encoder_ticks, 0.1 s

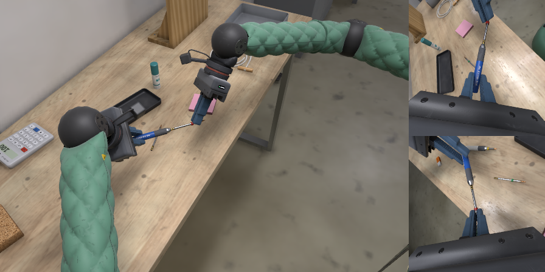R joints 75 28 -68 105 90 -72 -160, 739 108 119, 2 60 -80, 81 -48 -34, 4. L joints 64 54 -52 101 -77 76 -87, 812 246 118, 12 -64 -75, -74 44 -50, 15. Torso joints 560. Camera 338 586 735, 42 -53 -74, -79 -62 0
2905,2366,1275,3246,3069,1233,226,4,2781,2658,1453,3200,1167,2908,1053,15,560

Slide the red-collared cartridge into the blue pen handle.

2906,2363,1275,3242,3069,1233,224,0,2781,2658,1453,3200,1167,2908,1053,0,560
